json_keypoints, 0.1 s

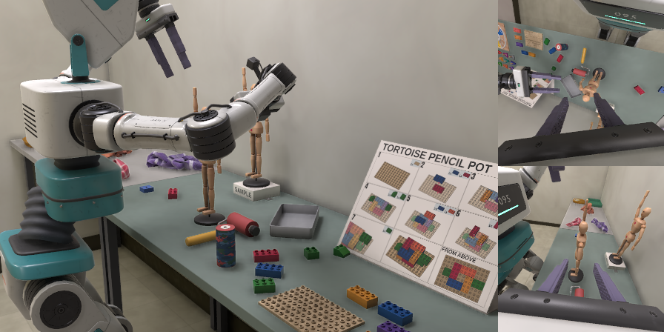R 432 -175 319, -2 83 -55, 100 2 0, 62. L 338 -21 472, 32 -26 -91, -37 85 -37, 62. Base. Camera -297 -1454 576, 50 83 -24, 85 -52 -1
{"right": {"points": [434.1, -275.4, 385.4, 391.0, -176.3, 319.1, 472.8, -174.6, 318.9]}, "left": {"points": [299.8, 10.5, 581.2, 322.4, 14.1, 456.4, 352.8, -55.9, 487.0]}, "base": [0.0, 0.0, 0.000]}

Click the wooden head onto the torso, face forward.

{"done": true}
